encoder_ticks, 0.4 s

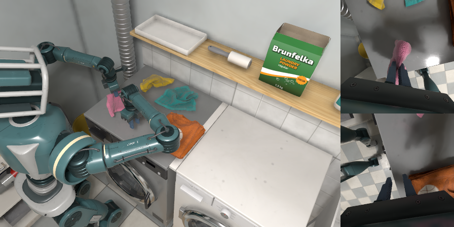R joints 94 40 -94 114 -89 87 -16, 402 -132 1000, 0 0 -100, 100 0 0, 30. L joints 96 24 -94 97 -93 88 44, 479 66 1027, 14 4 -99, -48 -87 -10, 8. Torso joints 434. Base. Camera -153 -757 1998, 53 39 -75, 60 -80 1
3113,2505,975,3347,1041,3041,1864,30,3145,2324,982,3151,993,3046,2544,8,434,0,0,2048

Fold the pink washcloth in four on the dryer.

3112,2505,975,3347,1040,3041,1864,30,3173,2328,984,3156,953,3032,2377,5,434,0,0,2048
